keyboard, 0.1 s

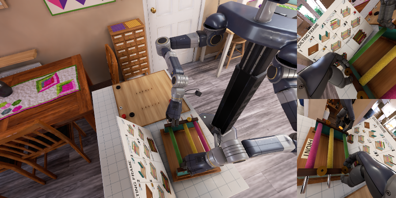R 83 735 445, 0 100 1, -33 1 -94, 31, tips 15 24 124, 24 70 125, 7 70 125, -10 40 66, -21 39 59. L 128 735 205, 0 100 0, 100 0 -2, 32, tips 15 -23 124, 24 -70 126, 6 -70 125, -10 -40 66, -22 -39 59. Base. Camera 1715, -8 76 65, 99 10 0

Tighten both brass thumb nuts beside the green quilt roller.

R> r1 q7 L> q8
